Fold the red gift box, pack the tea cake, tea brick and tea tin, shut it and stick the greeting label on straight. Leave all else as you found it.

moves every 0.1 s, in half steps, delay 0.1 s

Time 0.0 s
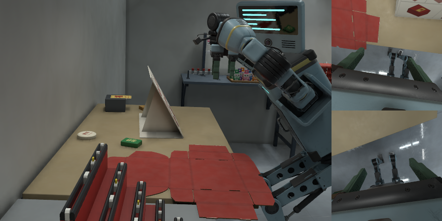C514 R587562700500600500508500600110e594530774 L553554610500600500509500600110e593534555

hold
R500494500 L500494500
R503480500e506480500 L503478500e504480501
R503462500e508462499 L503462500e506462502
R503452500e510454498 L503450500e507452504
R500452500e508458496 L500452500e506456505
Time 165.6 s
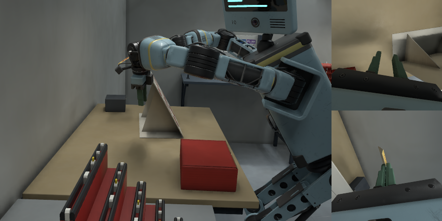C514 R466540681404526491474404497000e581520733 L481581596507597524524475594030e529530525

hold
hold
B499501500
B497504501
B494508503
B491513505
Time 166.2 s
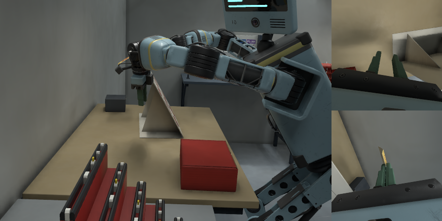C514 R467540681404526491474403497000e581520733 L482581596507597524524475594030e530530524

B488517507
B485521508
B483525509
B481528510
B478530511
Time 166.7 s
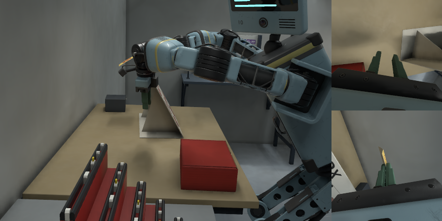C514 R470540665404526489474403496000e583520720 L487581580506597525521475594030e537530510

B476532512
B475534513
B475536513
B474537514
B473537514
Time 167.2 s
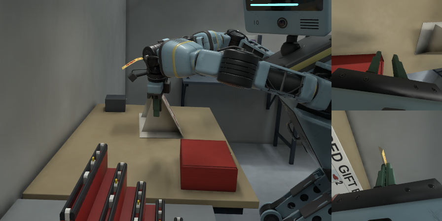C514 R477540637405526484474403495000e587520697 L498581553505597525517475595030e551530486

B473537514
B474537514
B475536513
B476533512
B477531512
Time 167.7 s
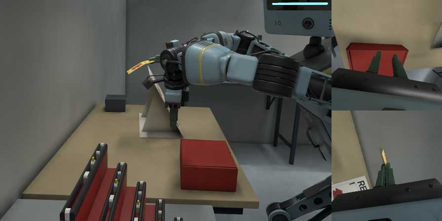C514 R486539606406526479475403494000e593520672 L512581523504597525512474596030e569530459

B479529511
B482526510
B484522508
B487519507
B490515505
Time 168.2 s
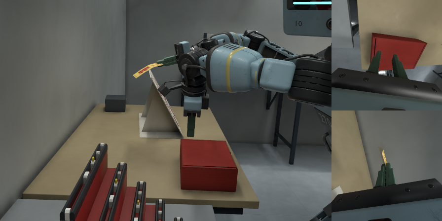C514 R495540583407526476475403493000e599520653 L524581501503597526508474596030e583530439

B493510504
B496506502
hold
hold
R516516484500502497500
